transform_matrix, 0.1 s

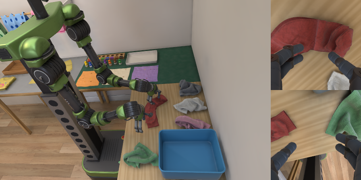R 474 -225 162, 0 0 -100, -18 -98 0, 78, tips 0 -48 146, 12 47 147, -12 47 147. L 546 74 68, 10 11 -99, 71 68 15, 49, tips 0 33 145, 12 -32 147, -12 -33 147. Base. Camera 651 -893 1062, -18 73 -66, 98 9 -17
right matrix: 0.983 -0.182 0.003 0.474 -0.182 -0.983 0.003 -0.225 0.003 -0.004 -1.000 0.162; gripper: 0.078; thumb: 0.000 -0.048 0.146; index: 0.012 0.047 0.147; middle: -0.012 0.047 0.147
left matrix: -0.692 0.714 0.105 0.546 0.722 0.684 0.106 0.074 0.004 0.149 -0.989 0.068; gripper: 0.049; thumb: 0.000 0.033 0.145; index: 0.012 -0.032 0.147; middle: -0.012 -0.033 0.147
base: 0.000 0.000 0.000

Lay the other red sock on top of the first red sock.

right thumb: 0.000 -0.048 0.145
left matrix: -0.680 0.733 0.015 0.559 0.733 0.680 0.021 0.088 0.005 0.025 -1.000 0.068; gripper: 0.046; thumb: 0.000 0.031 0.145; index: 0.012 -0.030 0.146; middle: -0.012 -0.030 0.146
base: 0.000 0.000 0.001
